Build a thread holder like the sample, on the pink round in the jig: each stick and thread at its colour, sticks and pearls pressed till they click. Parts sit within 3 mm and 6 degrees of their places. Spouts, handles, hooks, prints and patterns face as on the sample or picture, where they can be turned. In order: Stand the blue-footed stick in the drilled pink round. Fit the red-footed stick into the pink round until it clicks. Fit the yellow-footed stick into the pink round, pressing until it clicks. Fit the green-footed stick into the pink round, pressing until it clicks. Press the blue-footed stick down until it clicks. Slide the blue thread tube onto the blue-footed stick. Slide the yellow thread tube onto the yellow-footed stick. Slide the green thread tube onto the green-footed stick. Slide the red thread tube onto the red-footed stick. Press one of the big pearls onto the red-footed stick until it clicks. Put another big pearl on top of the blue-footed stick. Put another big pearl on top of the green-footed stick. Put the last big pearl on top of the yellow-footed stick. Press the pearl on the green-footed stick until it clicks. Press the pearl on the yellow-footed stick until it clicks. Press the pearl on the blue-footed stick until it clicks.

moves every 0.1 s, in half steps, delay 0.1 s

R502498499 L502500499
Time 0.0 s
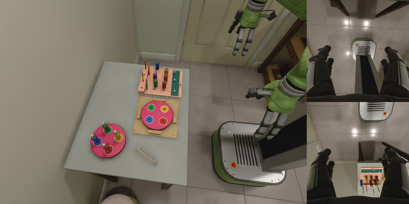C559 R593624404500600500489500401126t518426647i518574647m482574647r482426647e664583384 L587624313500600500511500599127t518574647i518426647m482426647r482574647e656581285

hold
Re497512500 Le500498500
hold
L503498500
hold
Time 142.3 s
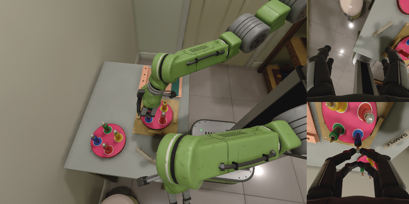C559 R489649330467594495517500401006t519489646i518512646m482505643r482495643e577588369 L513634266501600500473500596127t518574647i518426647m482426647r482574647e585588285

R510504500
R507508503m500493497
R505514504t500510496i500486494m500492496r500508496
R505520504t500512495i500483493m500490495r500511495
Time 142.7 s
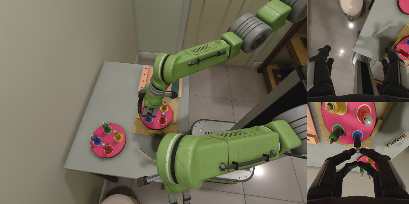C559 R490649329467594494517500401008t519488646i518512646m482505644r482494644e578589370 L513634266501600500473500596127t518574647i518426647m482426647r482574647e585588285

R505524504t500514494i500480491m500487493r500513494
R506526505t500516493i500478490m500485492r500516492
R505526507t500517492i500475488m500482490r500518490
Rt500519491i500471485m500479488r500521488
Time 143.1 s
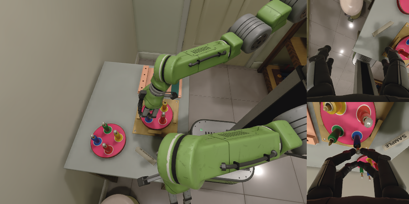C559 R490650329467594494517500401007t518489646i518512646m482505644r482494644e578589370 L513633266501600500473500596127t518574647i518426647m482426647r482574647e585588285

Rt500514493i500478489m500480489r500520489
Rt500508496i500487494m500488493r500512494
Rt501504499i500494498m500494497r500506497
Rt501500501i500499501m500499500r500501500
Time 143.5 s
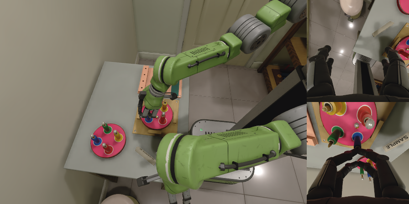C559 R490652329467594494517500401000t518493644i518507644m482505644r482494644e578589370 L513634266501600500473500596127t518574647i518426647m482426647r482574647e585588285

Rt501501500i500499500
R504510502m500499500r500501500
R500496500t499501499i500499499m500499499
R500490500t499499499i500500499m500500499r500500499
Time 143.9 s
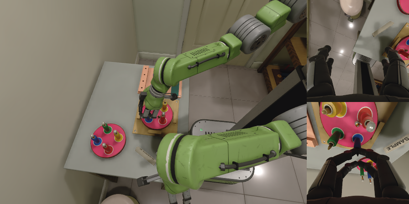C559 R490653329468594495517500401000t519492645i518508644m482507645r482493645e579589370 L512634266501600500473500596127t518574647i518426647m482426647r482574647e585588285

R500490500t499498499i500501499m500501499r500499499
Rt500497500i500502500m500502500r500498500
R501494502t500497500i500503500m500502500r500497500
R501492502t500492501i500509501m500509501r500491501
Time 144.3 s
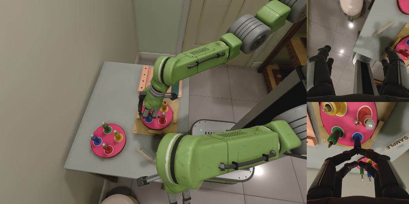C559 R490652329467594495517500401002t518490644i518508644m482508644r482492644e579589370 L513634266501600500473500596127t518574647i518426647m482426647r482574647e585588285

R501486502t500492502i500510502m500510502r500490502
R502480503t501493502i500509502m500510502r500491502
R502472503t501496501
R503470500499496498500i500503501r500497501
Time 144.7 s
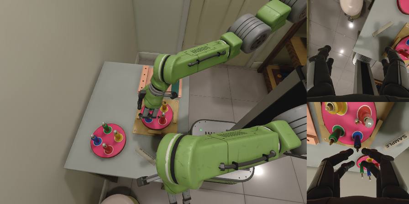C559 R490649329467594495517500401020t518482646i518518646m482517646r482483646e579588370 L512634266501600500473500596127t518574647i518426647m482426647r482574647e585588285

R503474498501484494500
R502480499501474492500t500499500m500501500
R502484499503468490500r500499500
R503486498503468490500
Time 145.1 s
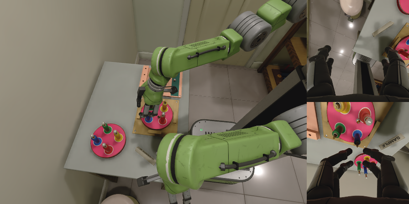C559 R490644329471595492527500404025t519480646i518520646m482520646r482480647e577586370 L513634266501600500473500596127t518574647i518426647m482426647r482574647e585588285

R506488498505468489500
R507488500505466489500
R509492499506466491500
R510494497506466491500
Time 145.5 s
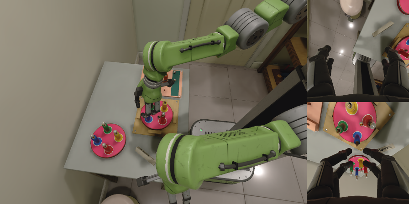C559 R491641328482598489552500415025t519479646i518520646m482520646r482479646e572583368 L513634266501600500473500596127t518574647i518426647m482426647r482574647e585588285

R510496497507466490500
R512498499509464491500
R512500499509464491500
R513500498509464491500
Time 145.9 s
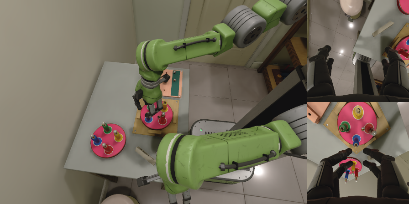C559 R493641327490599491570500429025t519479646i518520646m482520646r482479646e569581367 L513634266501600500473500596127t518574647i518426647m482426647r482574647e585588285

R515500497510464493500
R515500497511464495500
R516500498511464495500
R517500500511464495500
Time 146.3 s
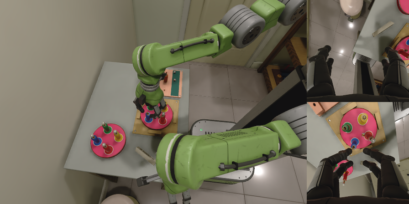C559 R496641327498600497588500453025t519479646i518520646m482520646r482479646e566578364 L513634266501600500473500596127t518574647i518426647m482426647r482574647e585588285

R517500500511462495500
R517502500512462496500
R517500500513464498500
R517498500512464499500
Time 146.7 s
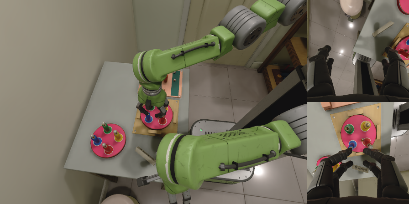C559 R499642327501600505597500476025t519479646i518520646m482520646r482479646e566578362 L513634266501600500473500596127t518574647i518426647m482426647r482574647e585588285

R518500502512464499500
R518502502512464499500
R518502502513464501500
R517500503514464502500
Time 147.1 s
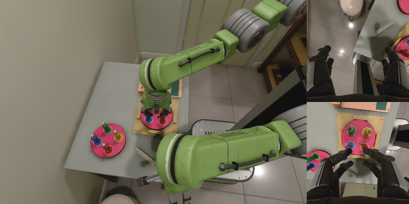C559 R502642327500599514600500502025t519479646i518520646m482520646r482479646e568579360 L513634266501600500473500596127t518574647i518426647m482426647r482574647e585588285

R517500503512464504500
R515500504511464502500
R515502504511466502500
R515502504511466505500
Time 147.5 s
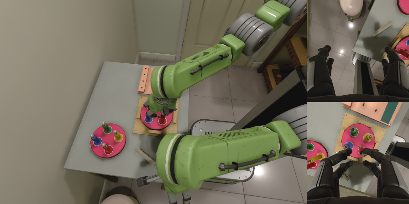C559 R506642327492597523595500532025t519479646i518520646m482520646r482479646e573583359 L513634266501600500473500596127t518574647i518426647m482426647r482574647e585588285

R515502504509466506500
R513502505509468506500
R512500506510468507500
R511500505510468507500
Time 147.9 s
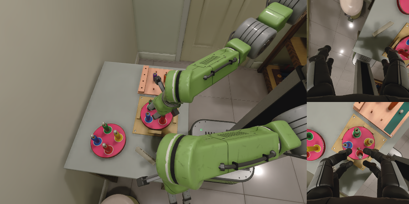C559 R507643328484595526586501552025t519479646i518520646m482520646r482479646e578586360 L513634266501600500473500596127t518574647i518426647m482426647r482574647e585588285

R511500505509470506500
R508502504506474505500
hold
hold
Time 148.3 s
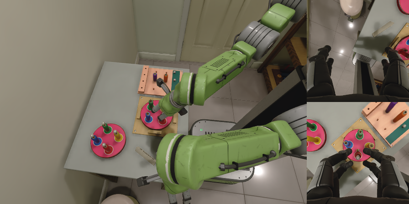C559 R509643329473592527571500570025t519479646i518520646m482520646r482479646e584591363 L513634266501600500473500596127t518574647i518426647m482426647r482574647e585588285

hold
Rm500505500r500496500
Rm500506501r500494501
Rm500506501r500494501
Rm500506501r500494501
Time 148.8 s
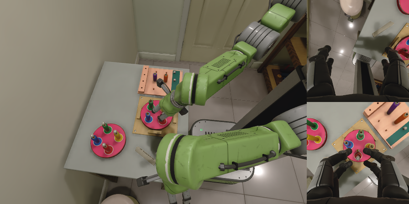C559 R509643328473592527571500570025t519479646i518520646m482524646r482476647e584591363 L512634266501600500473500596127t518574647i518426647m482426647r482574647e585588285

Rm500506501r500494501
Rm500506501r500494501
Rm500506501r500494501
Rm500506500r500494500
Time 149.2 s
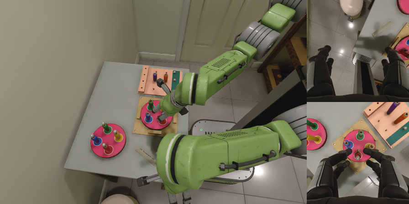C559 R509643329473592527571500570025t519479646i518520646m482531648r482469648e584591363 L513634266501600500473500596127t518574647i518426647m482426647r482574647e585588285

Rm500506500r500494500
Rm500506500r500494500
Rm500506500r500494500
Rm500506500r500494500
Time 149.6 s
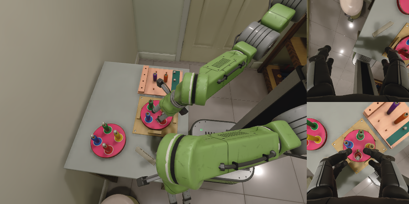C559 R509643329473592527571500570025t519479646i518520646m482538648r482462648e584591363 L513634266501600500473500596127t518574647i518426647m482426647r482574647e585588285

Rm500506500r500494500
R502508503m500506500r500494500
R502520503m500506500r500494500
R502524503501500502500m500506499r500494499
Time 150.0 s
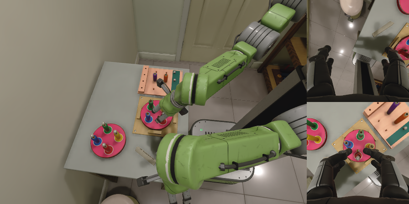C559 R509644329473592527571500570025t519479646i518520646m482544648r482456648e584591363 L513634266501600500473500596127t518574647i518426647m482426647r482574647e585588285

R504522502m500506499r500494499
R504522502m500506499r500494499
R502522503m500506499r500494499
R501520502500500500500m500506499r500494499
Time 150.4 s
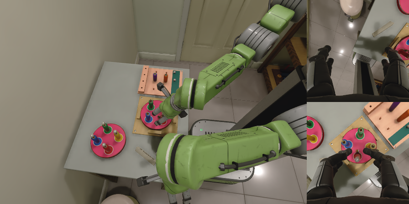C559 R509649329472592528571500570025t519479646i518520646m482551647r482449648e584592363 L513634266501600500473500596127t518574647i518426647m482426647r482574647e585588285

R503522500m500506499r500494499
R503520500m500506499r500494499
R501520502m500506499r500494499
R501520502m500506499r500494499
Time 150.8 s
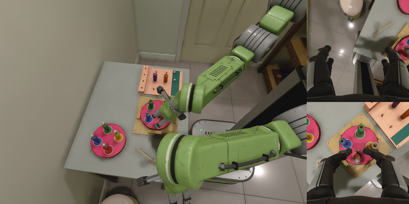C559 R509654329473592528571500570025t519479646i518520646m482558646r482442647e584594363 L513634266501600500473500596127t518574647i518426647m482426647r482574647e585588285

R502522503m500506498r500494498
R502522503m500506498r500494498
R501520502m500506498r500494498
R503520500m500506498r500494498
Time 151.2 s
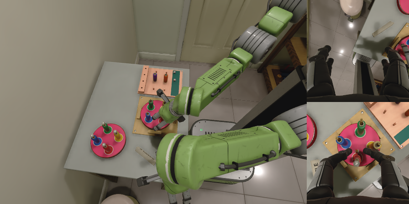C559 R509660329472592528571500570025t519479646i518520646m482566644r482434645e584595362 L513634266501600500473500596127t518574647i518426647m482426647r482574647e585588285

R503518500m500505498r500494498
R501512502m500504499
Rr500497499
Rm500502500r500498500
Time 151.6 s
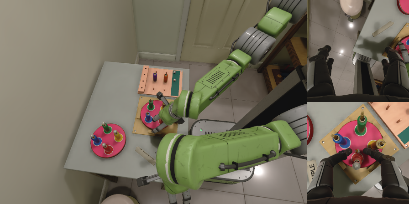C559 R509663329472592528571500570025t519479646i518520646m482571643r482428643e584595362 L513634266501600500473500596127t518574647i518426647m482426647r482574647e585588285

Rm500502500r500498500
Rm500502500r500498500
R504502502r500498499
R504506502m500502499r500498499
R504506502m500502499
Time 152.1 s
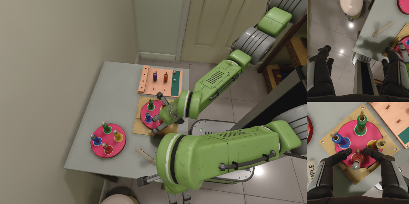C559 R509664329472592528571500570025t519479646i518520646m482575642r482425642e584595362 L513634266501600500473500596127t518574647i518426647m482426647r482574647e585588285

R504506502r500499500
R504508502m500501500
R504508502
R502506503m500501500r500499500
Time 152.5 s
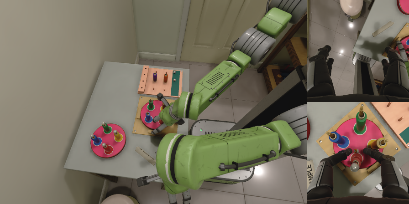C559 R509665329472592528571500570025t519479646i518520646m482577642r482423642e584596363 L513634266501600500473500596127t518574647i518426647m482426647r482574647e585588285

R502508503m500501500
R501508502m500501500r500499500
R503506500m500501500r500499500
R503506500m500501500r500499500
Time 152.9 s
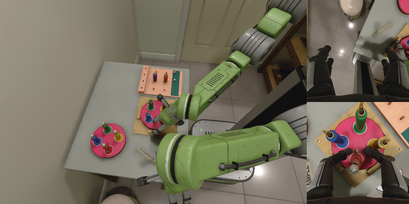C559 R509667329472592528571500570025t519479646i518520646m482578642r482422642e584596362 L513634266501600500473500596127t518574647i518426647m482426647r482574647e585588285

R503508500m500502500r500498500
R501508502
R501508502m500502499r500498499
Rm500502499r500498499
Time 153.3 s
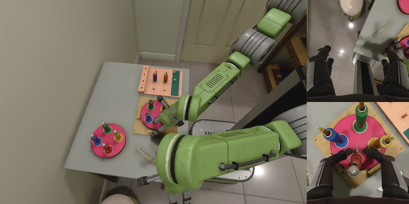C559 R509669329472592528571500570025t519479646i518521646m482581641r482420641e583596362 L513634266501600500473500596127t518574647i518426647m482426647r482574647e585588285

Rm500502499r500498499
Rm500501500
Rr500499500
Rt500503501m500499501r500499500
Rt500502502i500498501m500499501r500499500
Rr500498500
Rt499502501m500500501
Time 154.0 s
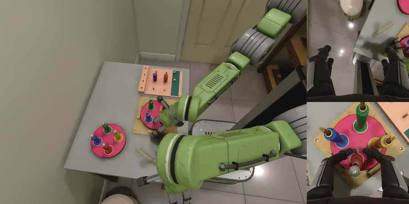C559 R509669329472592528571500570023t519481648i518520647m482582641r482417640e583596362 L513634266501600500473500596127t518574647i518426647m482426647r482574647e585588285

R503502505499500498500t499503501m500501500r500498499
Rt499504501i500499500m500503499r500497499
Rt499506499m500505498
Rt500509498r500497499
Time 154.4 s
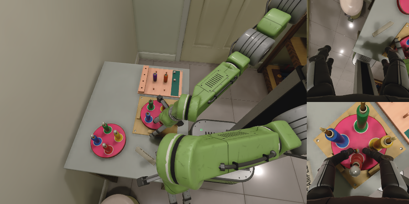C559 R509669329472592527571501570020t518483649i518519647m482584641r482413639e583596362 L513634266501600500473500596127t518574647i518426647m482426647r482574647e585588285

Rt500509498m500504498r500497499
Rt500508497m500504498r500497498
Rt501507497m500504498r500496498
Rm500504498r500496498
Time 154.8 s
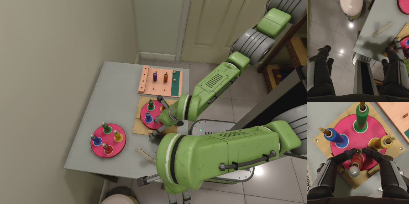C559 R509669329472592527571500570010t518492647i518518647m482590638r482410638e584597362 L513634266501600500473500596127t518574647i518426647m482426647r482574647e585588285

R504502502t501504498m500503498
Rt500502498i500499500m500503497r500497497
Rt499500499m500503498
Rt499499499m500502499r500498498
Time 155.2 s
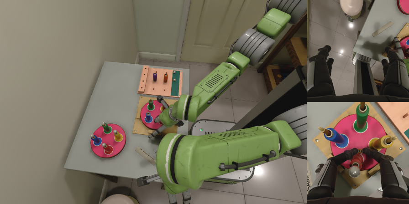C559 R509669329473592528571500570010t519493645i518519647m482593636r482406635e583596362 L513634266501600500473500596127t518574647i518426647m482426647r482574647e585588285

Rt498499499m500500501r500500501
Rm500501499r500502501
Rt499502499m500501499r500500501
Rt501505500r500499499
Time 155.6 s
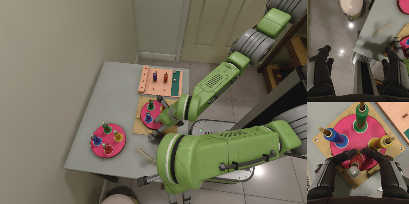C559 R509669329473592528571500570011t517491645i518518647m482595635r482406635e583596362 L513634266501600500473500596127t518574647i518426647m482426647r482574647e585588285

R501500502t502503501
R501498502t503504501r500498498
R502494503t503504499r500498498
R502490503r500498498
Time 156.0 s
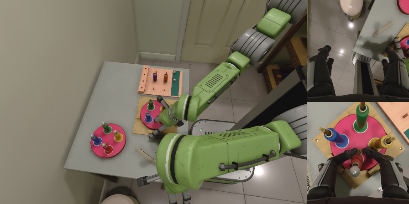C559 R509669329473592528571500570010t520494646i518520648m482596634r482406637e583596362 L512634266501600500473500596127t518574647i518426647m482426647r482574647e585588285

R501488502t499500499r500498498
R503484500t497496500r500498498
R503486500i500497500r500498498
R501492502t497496500r500498498
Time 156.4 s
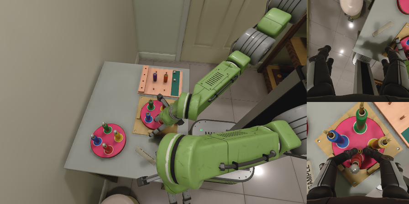C559 R509666329473592527571500570012t519492646i518519648m482596634r482409639e584596362 L513634266501600500473500596127t518574647i518426647m482426647r482574647e585588285

Rt499499499r500498498
Rt500501500r500498498
Rt501502500r500498498
Rr500498498
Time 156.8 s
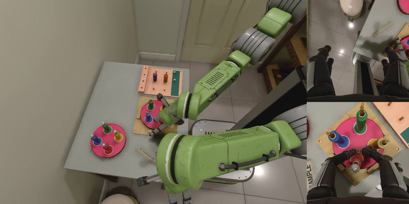C559 R509666329473592527571500570012t518490646i518518648m482596634r482413641e584596362 L513634266501600500473500596127t518574647i518426647m482426647r482574647e585588285

Rt502503500r500498499
R503488500t502505499
R503468500t502506498i500498500
R501454502
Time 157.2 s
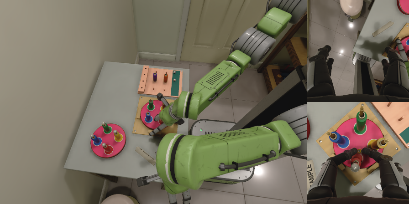C559 R509663329473592527571500570009t520493645i518519648m482596634r482412641e584595363 L513634266501600500473500596127t518574647i518426647m482426647r482574647e585588285

R501448502t499503498i500497500r500498498
R502446503t497501499
R501444502t497498500i500497500
R503448500t497496501r500498499
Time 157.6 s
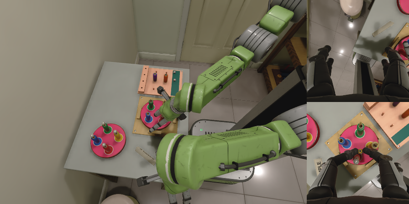C559 R509653329473592527571500570009t518494645i518520649m482596634r482414642e585594363 L513634266501600500473500596127t518574647i518426647m482426647r482574647e585588285

R501452502
R501464502499506498500t502499501r500498499
R500480503494516495500r500498499
R500490503491526491500t503502501r500498499
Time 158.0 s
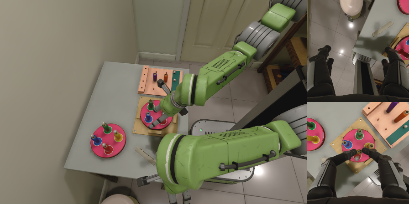C559 R509645329476593527575500567011t518490646i518518649m482596634r482412641e583590363 L513634266501600500473500596127t518574647i518426647m482426647r482574647e585588285

R499492506489528491500t503504500
R500494507486528490500t502505499i500498500r500498499
R503494510486528490500t500504498r500498498
R505494514486530490500t498500499r500498498
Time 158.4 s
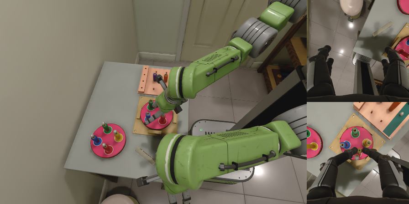C559 R509644330486596523586500552009t521493646i518519650m482596634r482410639e580587363 L512634266501600500473500596127t518574647i518426647m482426647r482574647e585588285

R506494515485530493500t497496500i500497500
R508496519484530494500r500498499
R508496521484530494500t497496500
R507496524484530494500t499499499
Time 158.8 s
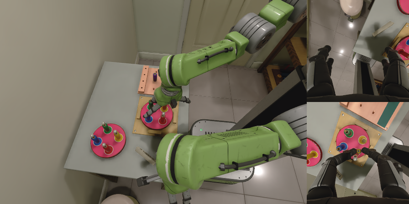C559 R511643333495599514595500532011t518490646i518517650m482596634r482413641e579585366 L513634266501600500473500596127t518574647i518426647m482426647r482574647e585588285

R509494523482532496500t501501500
R510496525482532498500t502502500r500498498
R511496526482532498500
R512496531482532498500t501502500
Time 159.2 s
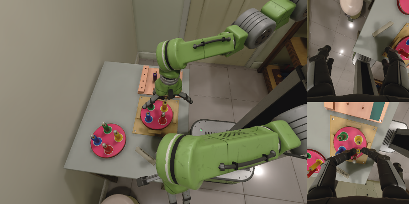C559 R512642337499600501600501508010t518490646i518517650m482596634r482412640e581585371 L512634266501600500473500596127t518574647i518426647m482426647r482574647e585588285

R512496531483532500500t500505499i500499500r500498498
R513498532484532502500t500506498r500498498
R515496531482532503500t500507497i500498500
R516496533481532504500t500504498r500498499
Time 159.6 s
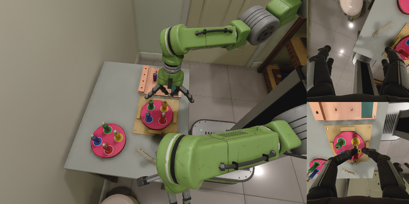C559 R515642343498599489599501484008t519494645i518518650m482596634r482415643e587587378 L513634266501600500473500596127t518574647i518426647m482426647r482574647e585588285

R516496533481532504500t500502499
R514498534482532506500t499498500
R514498534483532507500t499495501i500497500
R516498533483534507500
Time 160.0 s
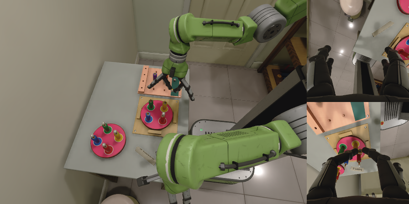C559 R517641350489597476592500461008t518493645i518518651m482596634r482414642e597589384 L513634266501600500473500596127t518574647i518426647m482426647r482574647e585588285

R518498532484534509500t501498502r500498499
R518498532485534510500
R518498532485532510500r500498499
R516498530485532513500r500498499
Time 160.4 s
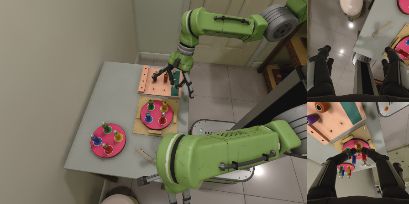C559 R520640356476592469580500439010t519490647i518516651m482596634r482413641e609591387 L513634266501600500473500596127t518574647i518426647m482426647r482574647e585588285

R516498530488534514500
R517500527488534514500r500498498
R516500526488534514500
R517504524489534515500
